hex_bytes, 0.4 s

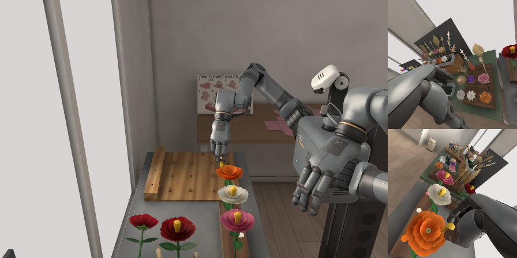R 105 611 1060, -1 100 0, -26 0 -96, 14, tips 17 31 123, 25 62 124, 6 61 125, -13 42 57. L 274 438 599, -1 100 0, 80 1 60, 96, tips 17 13 122, 29 -106 123, 6 -107 125, -18 -107 121. Base. Camera 910, 0 42 91, 100 1 0

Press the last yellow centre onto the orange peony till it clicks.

8C57B286E800800800FEA800800800800800800800800800800800800800800800800800800000800800800800800800800800800800800800800800800
